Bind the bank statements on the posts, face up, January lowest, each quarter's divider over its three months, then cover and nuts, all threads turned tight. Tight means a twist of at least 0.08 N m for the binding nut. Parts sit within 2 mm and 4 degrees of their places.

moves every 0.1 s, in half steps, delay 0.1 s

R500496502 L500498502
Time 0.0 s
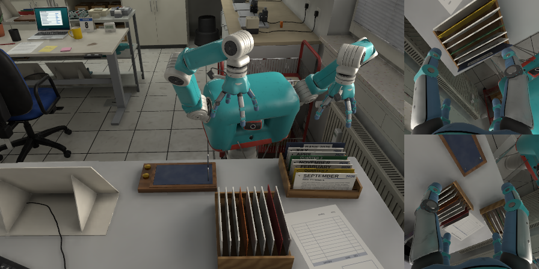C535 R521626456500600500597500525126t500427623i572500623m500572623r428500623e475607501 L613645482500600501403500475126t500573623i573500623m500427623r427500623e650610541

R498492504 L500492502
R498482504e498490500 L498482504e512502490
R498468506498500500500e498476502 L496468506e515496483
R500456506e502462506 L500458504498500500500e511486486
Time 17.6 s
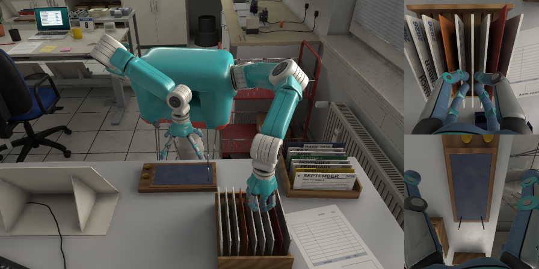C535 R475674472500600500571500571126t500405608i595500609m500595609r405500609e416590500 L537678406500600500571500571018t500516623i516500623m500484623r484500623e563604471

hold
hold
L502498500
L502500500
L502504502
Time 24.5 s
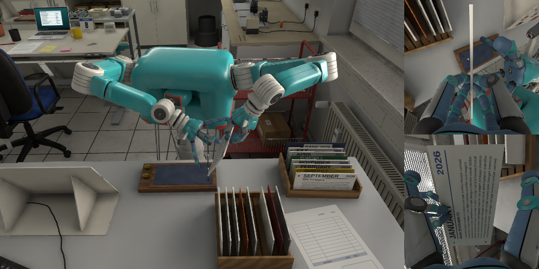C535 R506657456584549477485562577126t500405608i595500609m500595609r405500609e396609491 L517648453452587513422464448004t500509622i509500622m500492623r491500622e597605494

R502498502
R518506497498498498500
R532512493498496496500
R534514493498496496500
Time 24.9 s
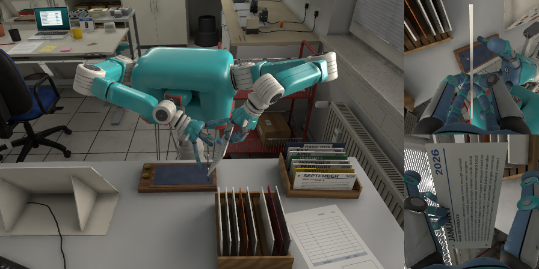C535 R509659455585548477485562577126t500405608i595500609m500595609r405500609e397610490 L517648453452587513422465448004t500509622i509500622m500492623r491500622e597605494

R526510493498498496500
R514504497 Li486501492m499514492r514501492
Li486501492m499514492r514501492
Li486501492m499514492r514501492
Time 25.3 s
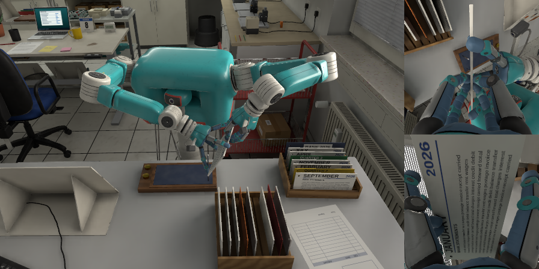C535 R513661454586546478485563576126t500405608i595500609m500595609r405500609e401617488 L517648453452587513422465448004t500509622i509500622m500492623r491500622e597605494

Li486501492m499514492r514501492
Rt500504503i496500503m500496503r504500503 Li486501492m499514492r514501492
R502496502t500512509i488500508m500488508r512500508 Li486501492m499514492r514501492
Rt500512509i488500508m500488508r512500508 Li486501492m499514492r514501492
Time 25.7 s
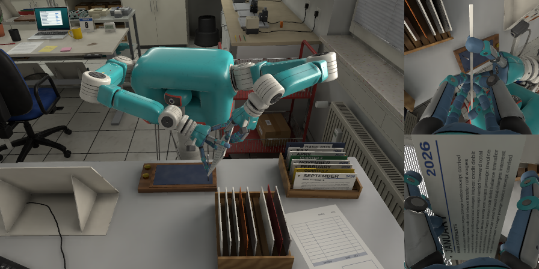C535 R513661454586546478485563576126t500407609i593500610m500593610r407500610e401616488 L517648453452587513422465448004t500509622i509500622m500492623r491500622e597605494

Rt500512509i490500507m500490507r510500507 Li486501492m499514492r514501492
Rt500497498i488500507m500488507r496500496 Li486501492m499514492r514501492
Rt500501500i496500502m500496502r505500503 Li486501492m499514492r514501492
Rt500506502i493500503m500493503r512500506 Li486501492m499514492r514501492
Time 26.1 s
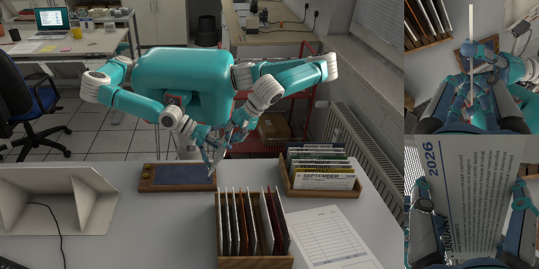C535 R513660454586546478485563576126t500413615i583500618m500582618r412500613e401616488 L517648453452587513422465448004t500509622i509500623m500492623r491500622e597605494

Rt500512506i491500503m500491503r521500510 Li486502492m499514493r514501492
Rt500511506i488499505m499489505 Li486502492m499514493r514502492
Ri488499505m499489505r517499508 Li486502492m499514492r514502492
Ri489499505m499489505r516499507 Li486502492m499514492r514502492
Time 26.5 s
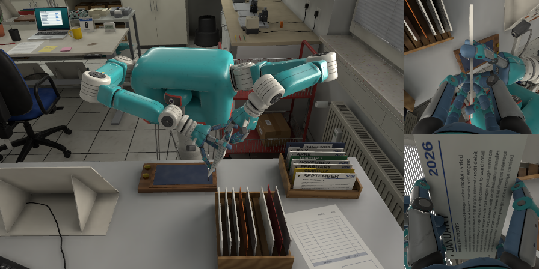C535 R513660454586546478485564576126t500417616i581500617m500581617r416500616e401616488 L517648453452587513422465448004t500509622i509500623m500491623r491500622e597605494

Ri489499505m499489505r516499507 Li486502492m499514492r514502492
Ri489499505m499489505r516499507 Li486502492m499514492r514502492
Li486502492m499514492r514502492
Li486502492m499514492r514502492
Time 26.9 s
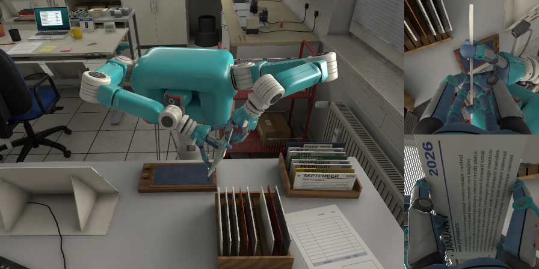C535 R513660454586546478486564576126t500417616i581500617m500581617r416500616e401616488 L517648453452587513422465448004t500509622i509500623m500491623r491500622e597605494

Ri489499505m499490505r516499507 Li486502492m499514492r514502492
Ri489499505m499490505r516499507 Li486502492m499514492r514502492
Ri489498505m499490505r516498507 Lt500493497i489501494m499511494r511501494
Ri489498505m499489505r516498507 L500494502t500498499i496500498m500504498r504500498
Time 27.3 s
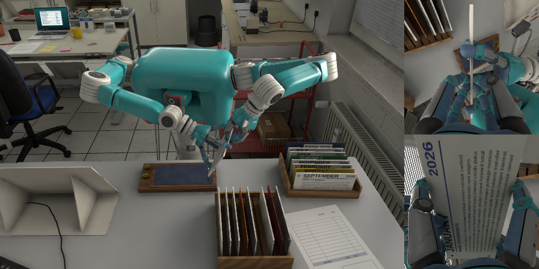C535 R513660454586546478486564576126t500417616i581500617m500582617r416500616e401616488 L517648453452587513422465448004t500509622i509500623m500491623r491500623e597605494

Rt499509504i489498505m499489505r516498507 L502490502t500501500i501500500m500499500r499500500
Rt499509504i490498505m499489504r516498507 L504488502t500502500i502500500m500498500r498500500
Rt499509504i490498504m499490504r516498507 L504488502t500503499i503500499m500497499r497500499
Rt499508504i489498505m499490504r516498507 L508482500t500504499i503500499m500497499r496500499
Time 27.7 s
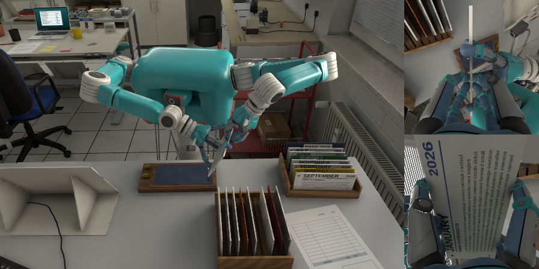C535 R513660454586546478486564576126t500417616i582500617m500581617r417500616e401616488 L517647453452587513422464448009t500511623i512500624m500488624r489500623e597605494

R500498502t499508504i489498505m499490504r516498507 L516476499500498500500t500503500r497500500
R494496504502504504500t499508504i489498505m499490505r516498507 L532478501504488500500i502500500m500497500
R482496507506510508500t499509504i489498505m498490505r516498507 L546484506508478500500t500501501r498500501
R468494511512518512500t499509504i489498505m498490505r516498507 L558490510510466498500
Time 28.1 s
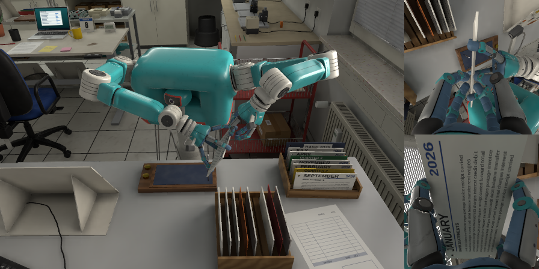C535 R512661454584548477486562577126t500418617i581500617m500581617r417500616e402615489 L522643452451586512426466442016t500514623i514500623m500485623r486500622e598604497

R459494514519526513500t499508504i489498505m498489505r516498507e489440520 L567496511512458498500t500501500
R447492518525532517500t499508504i489498505m499489505r516498507e477458517 L578498511514452495500
R433494521531540523500t499508504i489498505m499489505r516498507e475450523 L591498512516444493500i501500500
R425494525533544529500t499508504i489498505m499489505r516498507 L597498514518440491500
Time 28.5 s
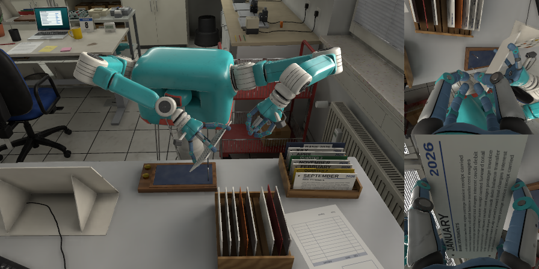C535 R501661457573562470497547588126t500418617i581500617m500582617r417500616e400602493 L538643453451587503449474418018t500515623i515500623m500484623r485500623e606606508

R423494529535546529500t499508504i489498505m499489505r516498507 L601498516518438489500
R423496525535546529500t499508504i489498505m499489505r516498507 L601504512517438485500
R423500523535544529500t499508504i489498505m499489505r516498507 L599516512519438483500
R425512525537544529500t499508504i489498505m499489505r515498507 L599538512519440481500
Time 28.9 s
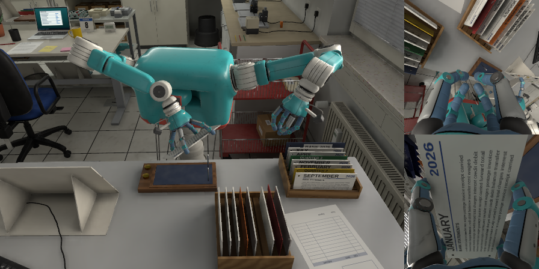C535 R484661462546583468522524595126t500418617i581500617m500582617r418500617e396590499 L561644456460591494491489401018t500515623i516500623m500484623r485500623e612608522

R425526525537546529500t499508504i489498505m499489505r515498507 L601562512519440479500
R425544523535546529500t499508504i489498505m499489505r515498507 L599580512517440477500
R425560521535544529500t499508504i489498505m499489505r516498507 L597590512517442475500
R429572519533540527500t499508504i489498505m499489505r516498507e509520486 L592592510517446473500
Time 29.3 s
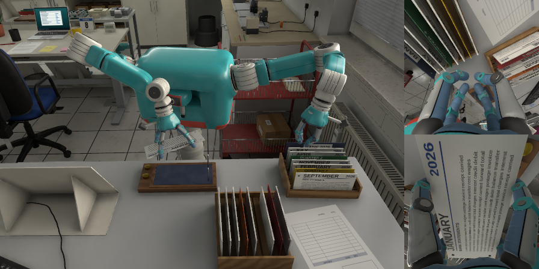C535 R466669468518597482550507586126t500418617i581500617m500582617r417500617e394588501 L583659458479597492536500407018t500515623i516500623m500484623r485500623e614610531

R441574516529536521500t499508504i489498505m499489505r515498507 L584586509515452475500
R458564512521526515500t499508504i489498505m499489505r515498507 L566568507511462480500
R474550507512514510500t499508504i489498505m499489505r515498507 L544546506507474486500
R488532504504506506500t499508504i489498505m499489505r515498506 L524524503504486492500
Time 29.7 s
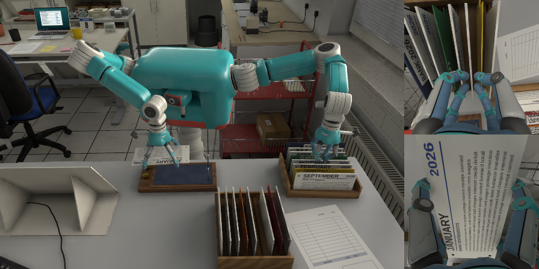C535 R455685471502600499569499573126t500418617i581500617m500582617r417500617e396593497 L600676459497600499564501423018t500515623i516500623m500484623r485500623e614611531

R496516502t499508504i489498505m499489505r515498506 L510508502502494496500
R500504502t499508504i489498505m499489505r515498506
Rt499508504i489498505m499489505r515498506
R500498502t499508504i489498505m499489505r515498507
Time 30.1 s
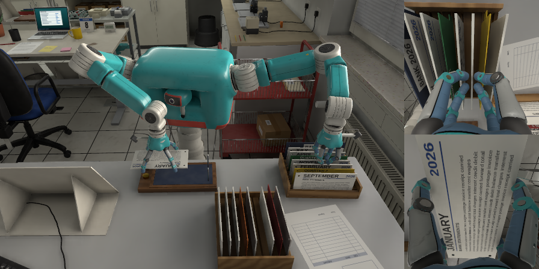C535 R453688472500600500570500572126t500418617i581500617m500582617r418500617e397596496 L602679460500600500568500427018t500515623i516500623m500484623r485500623e614611530

Rt499508504i489498505m499489505r515498507
Rt499508504i489498505m499489505r515498507
R506496500t499508504i489497505m499489505r515497506
R516496501t499508504i489497505m499489505r515497506
R536498503t499508504i489497505m499489505r515497506
R558498502498502500500i489497505m499489505r515497506
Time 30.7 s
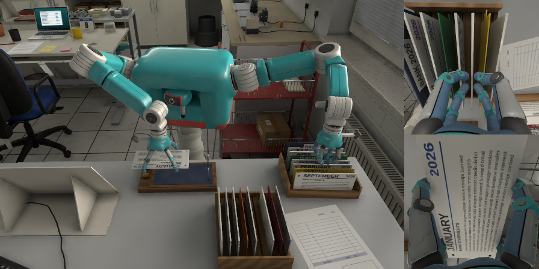C535 R455688472500600500570500572126t500418617i581500617m500582617r418500617e398596496 L602679460500600500568500426018t500515623i516500623m500484623r485500623e614611530

R572498501i489497505m499489505r515497506
R576496503498500498500i489497505m499489505r515497507
R562496504498500498500i489497505m499489505r514497507
R542498502i489497505m499489505r514497507
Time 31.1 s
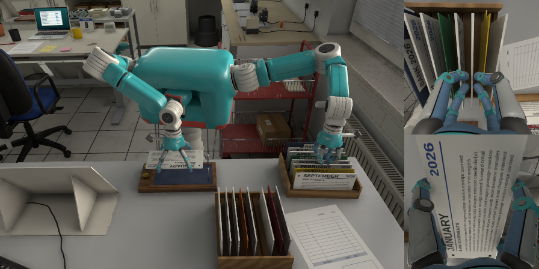C535 R469689471501600499570500571126t500418617i581500617m500582617r418500617e410599494 L602679460500600500568500426018t500515623i516500623m500484623r485500623e614611530

R522498501i489497505m499489505r515497506
Ri489497505m499489505r515497506
Ri489497505m499489505r515497506
Ri489497505m499489505r514497506
